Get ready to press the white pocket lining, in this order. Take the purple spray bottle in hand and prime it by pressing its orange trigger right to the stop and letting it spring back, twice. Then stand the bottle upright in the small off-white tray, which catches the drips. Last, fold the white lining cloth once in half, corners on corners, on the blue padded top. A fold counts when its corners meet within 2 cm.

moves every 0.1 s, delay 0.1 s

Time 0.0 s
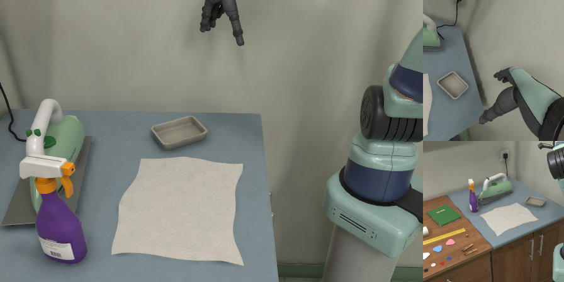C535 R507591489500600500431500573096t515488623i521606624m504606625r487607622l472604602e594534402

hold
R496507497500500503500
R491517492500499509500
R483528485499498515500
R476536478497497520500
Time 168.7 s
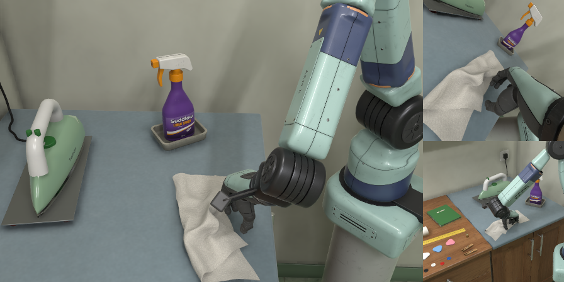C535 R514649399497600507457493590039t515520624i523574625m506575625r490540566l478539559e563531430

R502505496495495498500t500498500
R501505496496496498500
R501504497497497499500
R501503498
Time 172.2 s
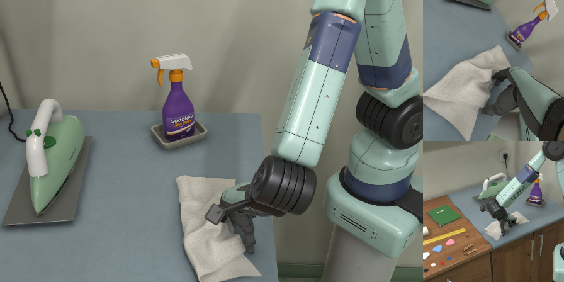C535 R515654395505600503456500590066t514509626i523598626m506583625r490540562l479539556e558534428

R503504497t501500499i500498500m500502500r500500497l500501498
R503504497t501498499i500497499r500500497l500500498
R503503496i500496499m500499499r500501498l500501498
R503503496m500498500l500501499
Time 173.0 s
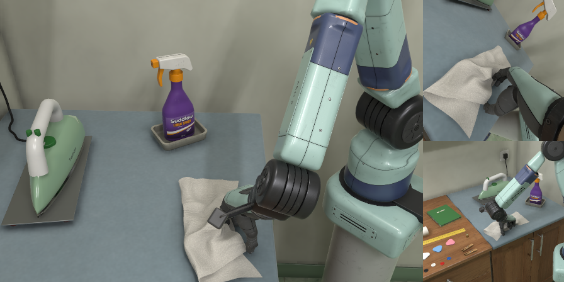C535 R516654393504600503456499590058t515514625i524592626m506582626r490541560l479540555e558534427

Rt500497500i500498500
Rr500500502l500500502
Ri500498500m500499500
R500500500t500502500i500496500m500497499
R501499500t500506499i499494500m500495499r499500498l501500498
R502498500r499500497
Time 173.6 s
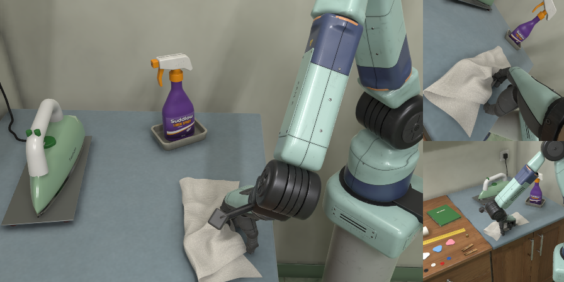C535 R516654393505600503456499590055t515514624i524590626m506579625r490541563l478540558e558534427

R504496502i500496500
R506493504t500501500i500497500m500498500r500501497l500501498
R509490507r500501499
R510487507t500499501
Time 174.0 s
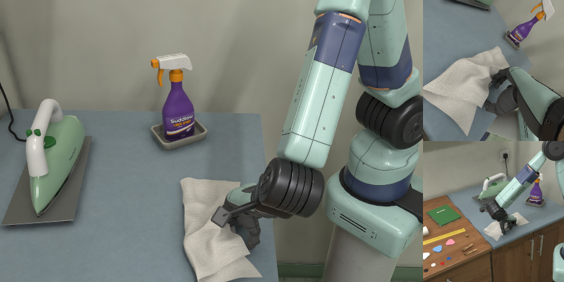C535 R517653394505600504456499590046t515519624i523585626m506575625r490541560l479540555e559534427

R509485506t500492501i500499500m500509501r500499503l500499503
R507487503
R504492502
Rt500497500r500500502l500500502
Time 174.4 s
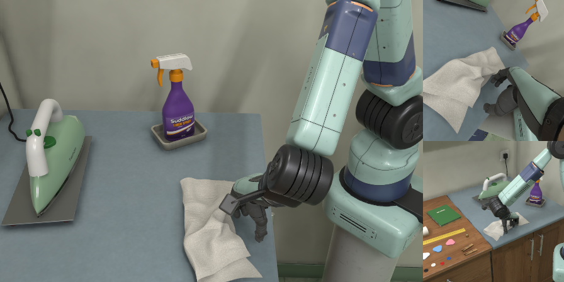C535 R520649396504600504456499590055t515513625i523584626m506582625r490540562l478539557e564531430

Rr500500502
Rr500500502l501500502
R498502497504501503500r500500502
R496505492508501508500
R494507489512502510500
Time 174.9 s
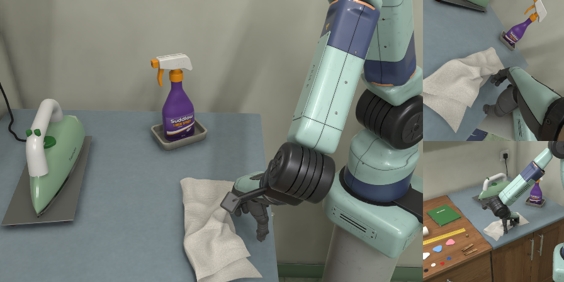C535 R520649396503600506457496590057t515511625i523583626m506583626r490540565l479539559e563532428

R494507489512502511500
R495505492510501508500
hold
hold
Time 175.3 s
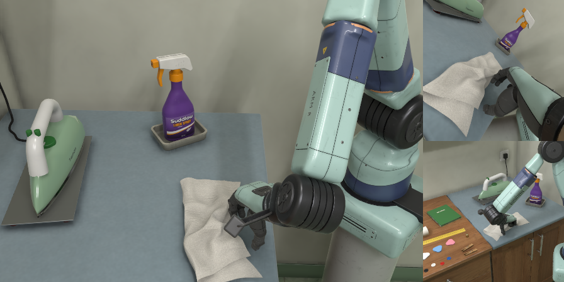C535 R518650393493598517459482589058t515511625i523583626m506583626r490540566l479539559e559535421

hold
hold
R498501499
R493505499
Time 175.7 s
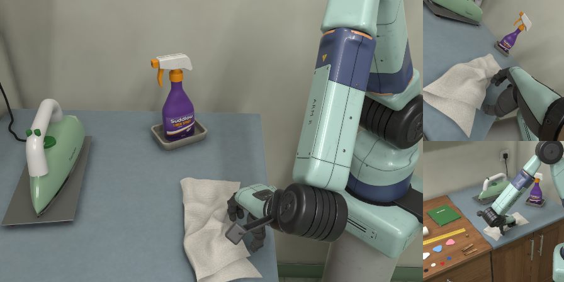C535 R518651393492598519459479589058t515511625i523583626m506583626r490540566l479539559e558536420

R488508498
R490508499
R494507499
hold
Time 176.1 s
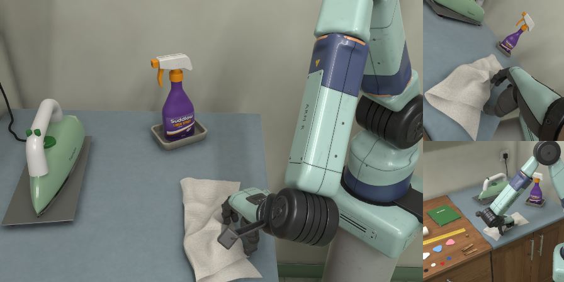C535 R515653392492598519459479589057t514511624i523583626m506583626r490540566l479539559e556538419

hold
R500502501
R500501500t503499500
R502500498
R504501495t504499500
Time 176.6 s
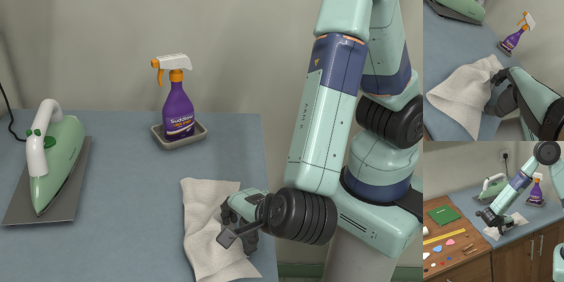C535 R514653392492598519459480589057t514511624i523583626m506583626r490540566l479539559e556538419

R507501491
R508501488
R509501486
R509501485
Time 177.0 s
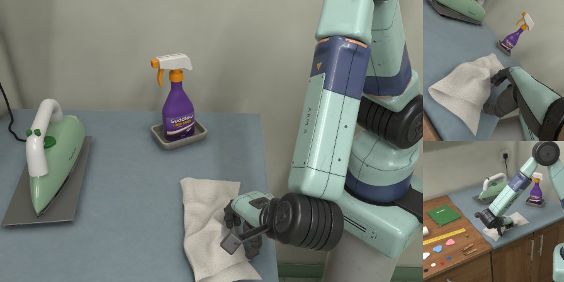C535 R517653389492598519459479589055t517513624i523583626m506583626r490540566l479539559e556538417

R509500486t500496501
R508501488
Rt499496500
R503501496t498495500
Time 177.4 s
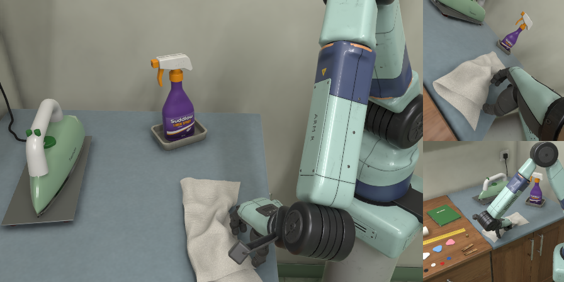C535 R519652385492598519459479589055t517513625i523583626m506583626r490540566l479539559e556539415

hold
hold
Rt498495500
hold
R502501499t498495500
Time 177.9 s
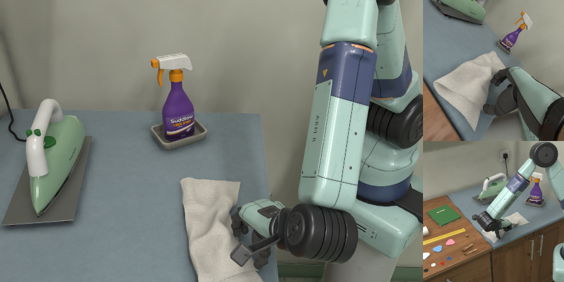C535 R519652385492598519459479589057t516511625i523583626m506583626r490540566l479539559e556539414

R505501499t498495499
R508501498
R509501497t498495499
R507500497
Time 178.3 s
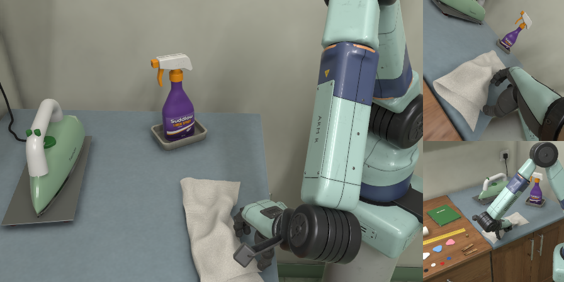C535 R521652384492598519459479589059t515509624i523583626m506583626r490540566l479539559e556539414

Rt498498500
hold
hold
Rt499501501
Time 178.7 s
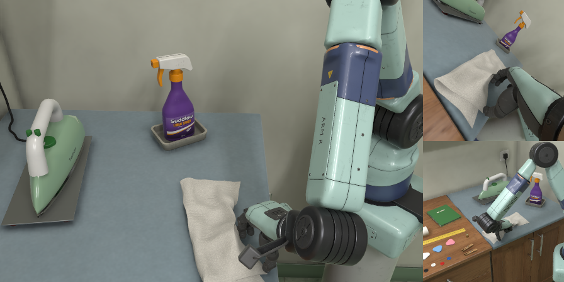C535 R522652384492598519459479589061t514508624i523583626m506583626r490540566l479539559e556539414

hold
R500501499t500502501
R501501497t500502500
R501501494
R501501490t500502500
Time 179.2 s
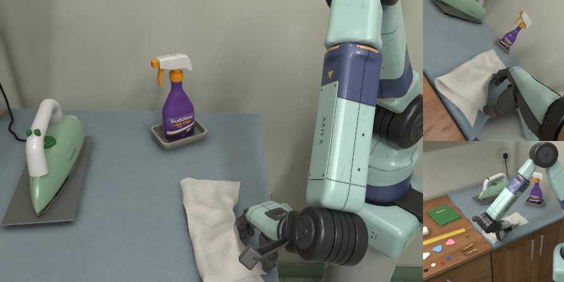C535 R522652383492598519459479589058t514511625i523583626m506583626r490540566l479539559e556539413

R500501488t501500500
R500500487
R500501489
R501501490
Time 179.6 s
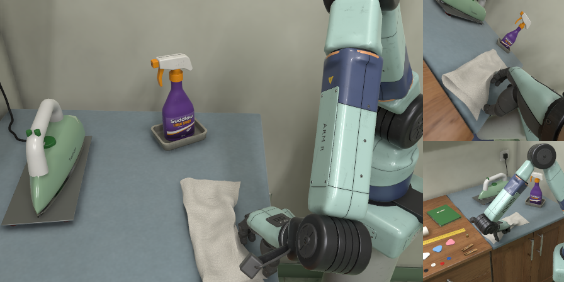C535 R522652379492598519459479589056t514512625i523583626m506583626r490540566l479539559e555541411

R501501493
Rt501497500
R500500498
hold
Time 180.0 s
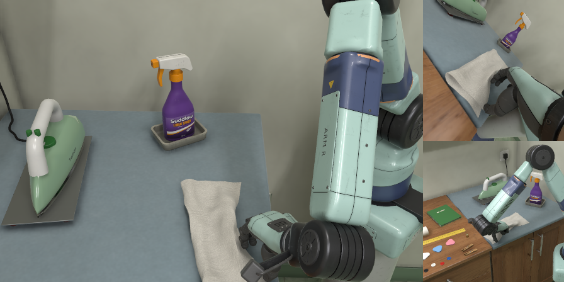C535 R523652377492598519459479589056t515512625i523583626m506583626r490540566l479539559e555541410

Rt501496500
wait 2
R500501498t501496500
R501501495
R502501493
R503501492t500497499
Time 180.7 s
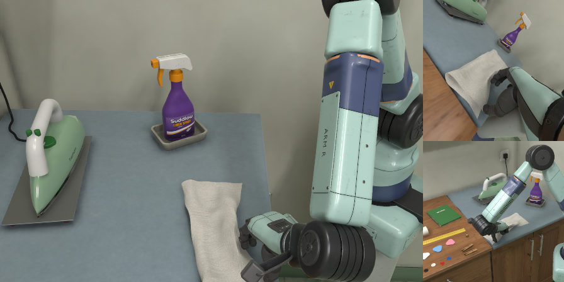C535 R523652377492598519459479589058t515511624i523583626m506583626r490540566l479539559e555541410

R502501492
R502501493
R501500495
hold
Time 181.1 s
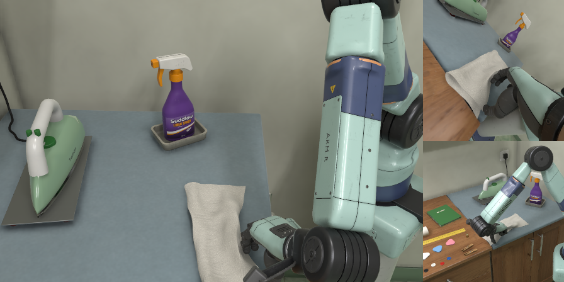C535 R523653374492598519459479589058t515510624i523583626m506583626r490540566l479539559e555543408

Rt500498501
Rt500499501
hold
hold
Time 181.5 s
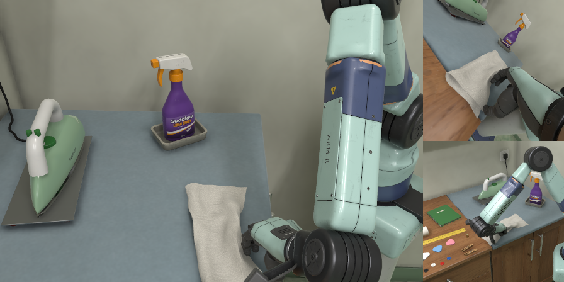C535 R523652374492598519459479589059t515509624i523583626m506583626r490540566l479539559e555543408

Rt500499500
Rt499500500
hold
R500495500
R500482501
R495472507499501500500t500501500
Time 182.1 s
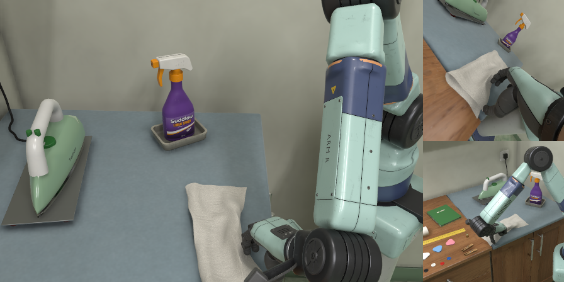C535 R523651374492598519459479589059t515510624i523583626m506583626r490540566l479539559e555542409

R485472523497503499500
R474481539494505499500
R466491552493506498500
R462498557492506498500
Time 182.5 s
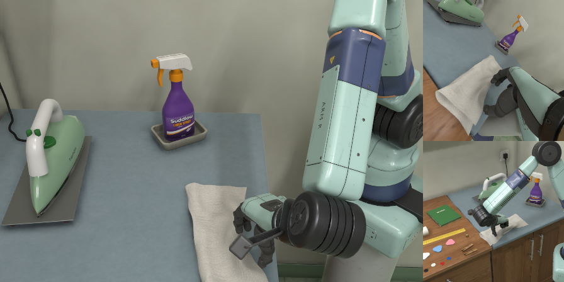C535 R517644383494599514463484592058t515510624i523583626m506583626r490540566l479539559e559536419

R460503560492507497500
R461507558491507497500
R464513555492507497500
R470517547492506498500
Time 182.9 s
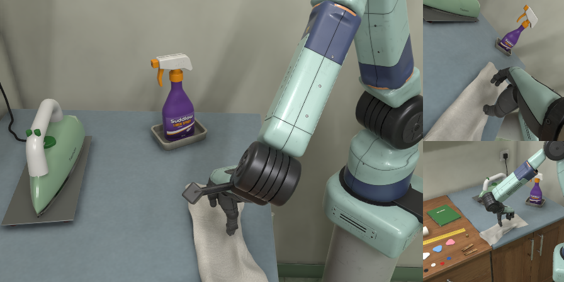C535 R506645399498600506469493595058t515510624i523583626m506583626r490540566l479539559e560533427

R478521534494505499500
R487520520496503499500
R494514509
hold
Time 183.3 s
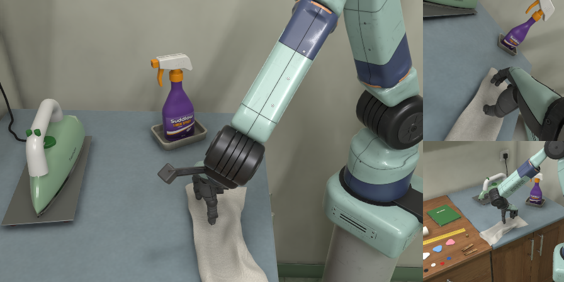C535 R499652410500600500474500597058t515510624i523583626m506583626r490540566l479539559e557534432

hold
hold
R500501500
R500504499
R500507499
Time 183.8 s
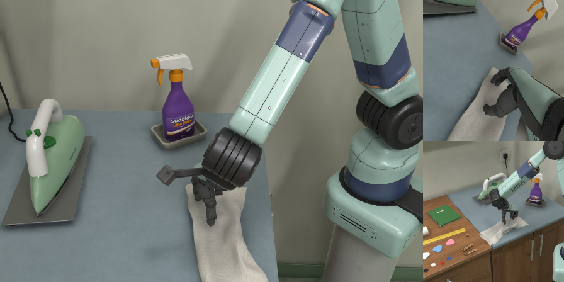C535 R499653410500600500474500597058t515510624i523583626m506583626r490540566l479539559e557534432

R500508500
R500506500
R500504500
hold
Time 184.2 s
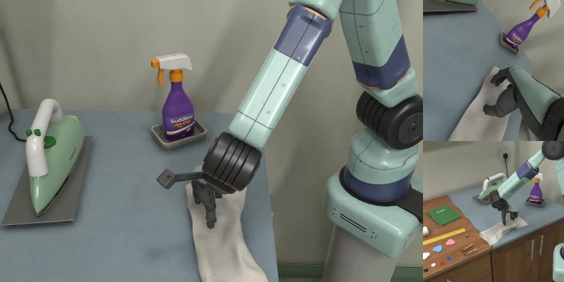C535 R498654410500600500474500597058t515510624i523583626m506583625r490540566l479539559e555535431

R499502502
R496501505
R492501510
R488501514i501500500
R485501519t501501500
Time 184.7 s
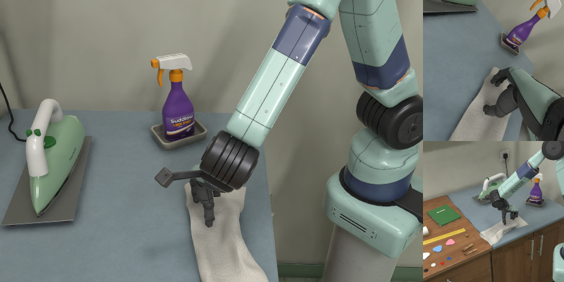C535 R497654412500600500474500597057t515510624i523582626m506582625r490540566l479539559e555535432

R482501522
R480501524
R479501525t500501500m500503500
R480501524i500502499
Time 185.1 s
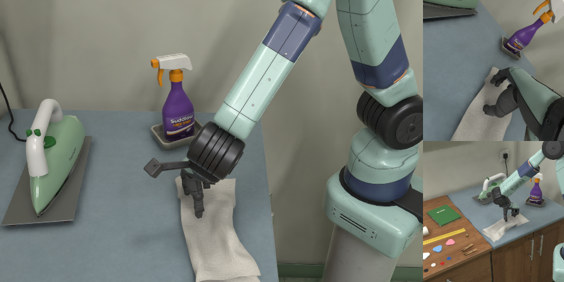C535 R491654419500600500474500597056t515510624i524582625m506582625r490540566l479539559e554535434

R481501524
R483501520t500501500m500502501
R486501517i500502500
R491501511i500500501m501503501
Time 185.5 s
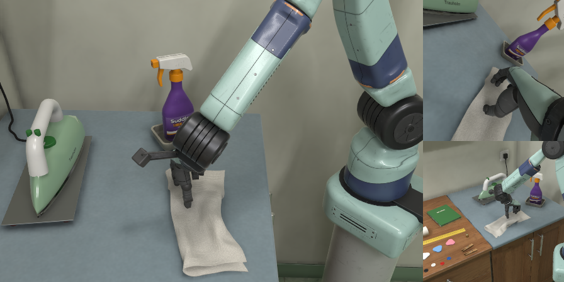C535 R485654426500600500474500597057t515510624i524583625m506582625r490540566l479539559e552536436

hold
R498501503m501504501
Rt501502500
hold
hold
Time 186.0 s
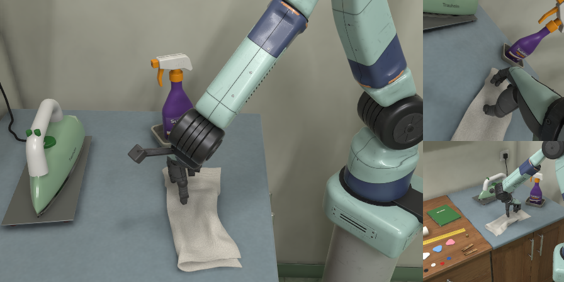C535 R484654427500600500474500597056t515512624i524583625m507583625r490540566l479539559e552536437

hold
R500488500m500504501
R503477502499499500500t500500501
R514473509496494499500t500499500m500501500
R528477518494488497500m500498499
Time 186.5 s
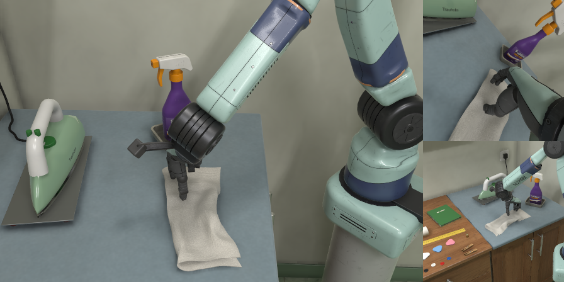C535 R485649428500600499472501596058t515512625i524583626m507586626r490540566l479539559e557533438

R540486525491483495500m500497499
R546492528490481494500
R547496529489480494500
R547499528490480494500
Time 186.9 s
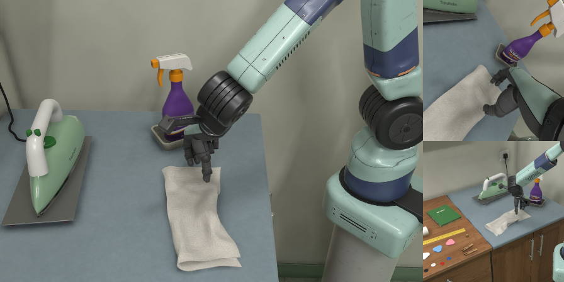C535 R497646435506599490457511589057t515511624i524583626m507583625r490540566l479539559e570527444

R544502527490481495500
R539506523491482495500
R529510518493486496500
R519513512495489497500
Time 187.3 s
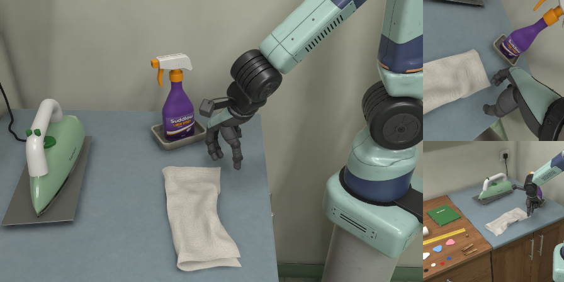C535 R512647444516597481439525575057t515511624i524583626m507583625r490540566l479539559e591524447

R510511506
R505506503
hold
hold
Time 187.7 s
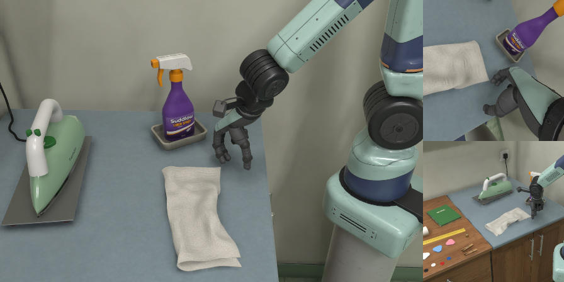C535 R515650445518596479435527571057t515511624i524583626m507583625r490540566l479539559e592524447

hold
R499500500
R496504498
R493508496
R493510495
R496509497
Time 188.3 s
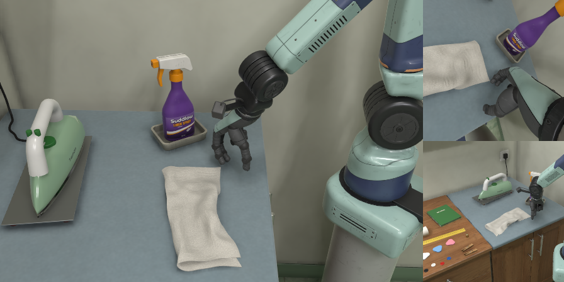C535 R514651445518596480436527571057t515511624i524583626m507583625r490540566l479539559e588524447

R498506498
hold
hold
R500502500
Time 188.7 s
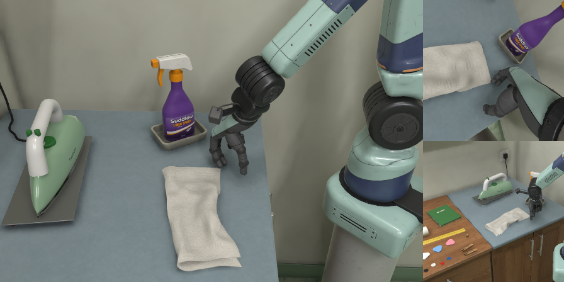C535 R513652444518596480435527571057t515511624i523582625m507583625r490540566l479539559e587524447

R499501500
R496501500i501502500
R493501500i502503500
R490501500
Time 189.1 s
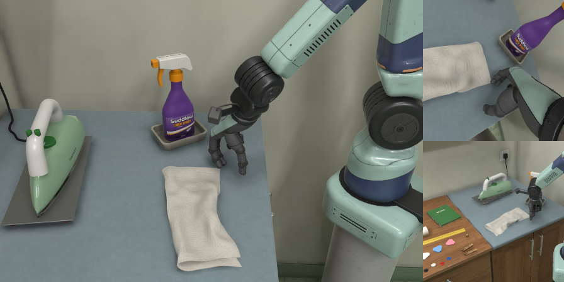C535 R512652444518596480435527571056t515511624i523581625m507583625r490540566l479539559e586524447

R488501501
R487501501i501504500
R488501501
R490501501
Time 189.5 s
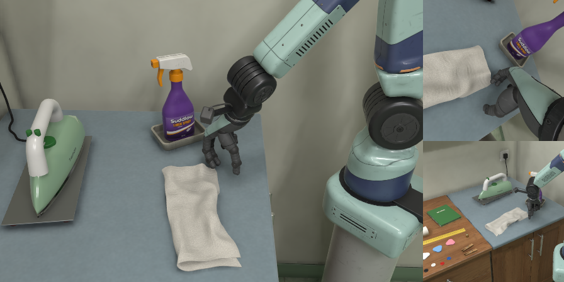C535 R508652444518596480435527571056t515511624i524581625m507583625r490540566l479539559e583525448

Ri500505500
hold
R499501500i500505501
hold
hold
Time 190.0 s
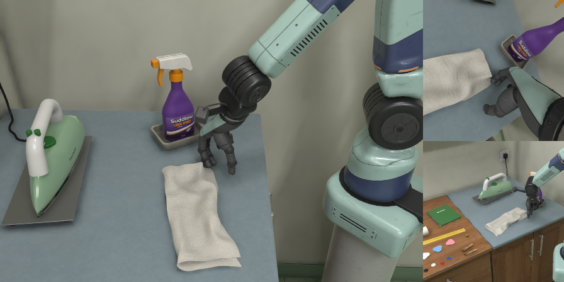C535 R506652444518596480435527571056t515511624i523582626m507583625r490540566l479539559e581525448

hold
R501490501
R499481501499499499500i501506500
R488478494499495499500i501503499
R475484485499491499500i500498499
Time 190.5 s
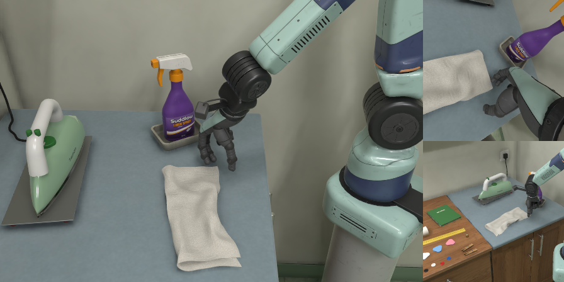C535 R506649444518596479435528571059t515511624i524587626m507583625r490540566l479539559e583525448

R465492478499488499500i500496500
R462499476499487499500
R468506480499490499500
R478513486499493499500
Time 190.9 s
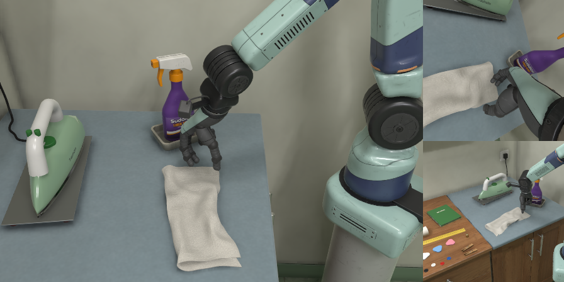C535 R494646437523596481426529561057t515511624i524583626m507583625r490540566l479539559e575526449

R488516492
R495516497
R498511499
hold
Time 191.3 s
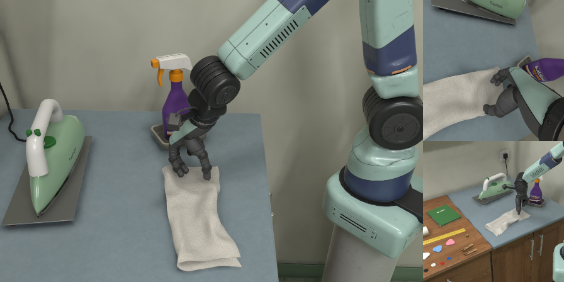C535 R492651435524595481425530558057t515511624i524583626m507583625r490540566l479539559e570528449

hold
hold
R498500499
R495500499i499500499
R491500498
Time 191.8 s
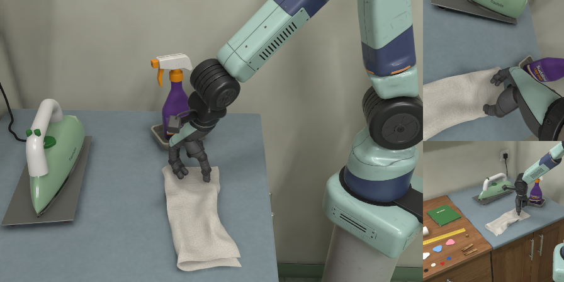C535 R491651435524595482425530558057t515511624i524583626m507583625r490540566l479539559e569528449

R489500498
R488500498
R489501498
R492500498i501500501
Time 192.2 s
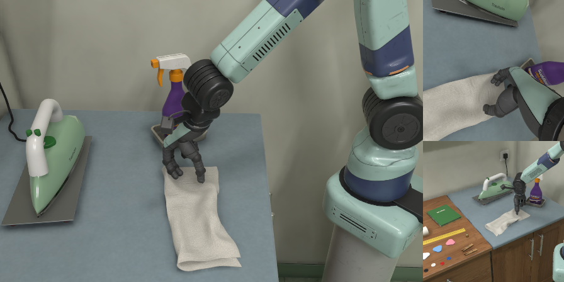C535 R487652434524595481425530558057t515511624i523583625m507583625r490540566l479539559e565529450

R495500499
hold
hold
hold
R497500499i500501500
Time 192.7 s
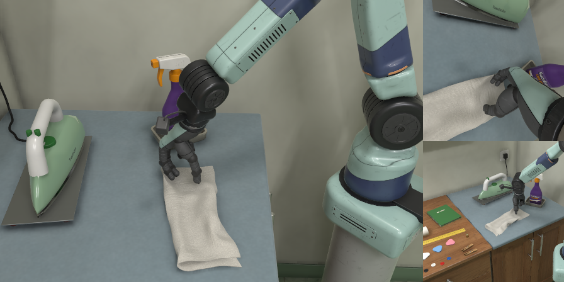C535 R486651434524595481425530558057t515511624i524582626m507583625r490540566l479539559e565529450

R493500499
R489500498
R487500498
R487500497i500501499
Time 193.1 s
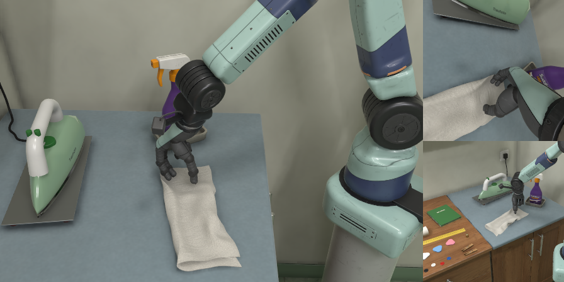C535 R483651434524595481425530558057t515511624i524582626m507583625r490540566l479539559e562530450

R488500498
R492500498
hold
hold
